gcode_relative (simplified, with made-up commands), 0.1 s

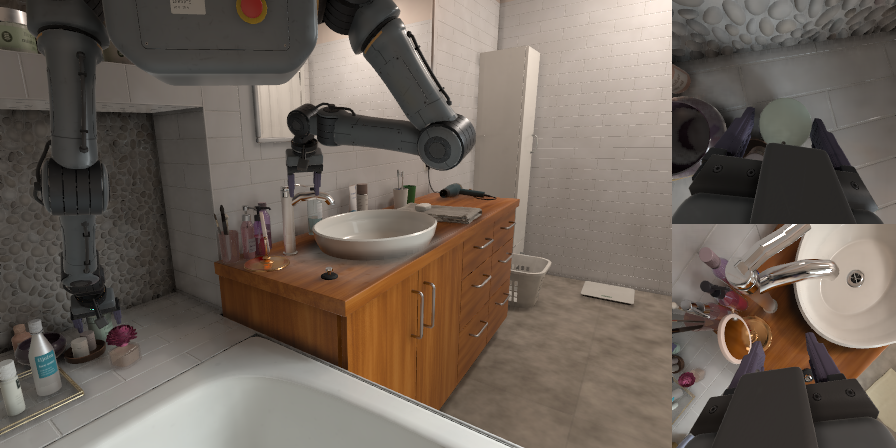R 310 -171 392, 43 0 -90, 1 -100 1, 60. L 335 420 52, 55 18 -82, 31 -95 0, 80. Base. Camera -762 -45 544, 95 -19 -23, -20 -98 -3

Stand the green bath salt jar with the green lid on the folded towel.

T2 G91 G1 X2.0 Y0.4 Z-7.8
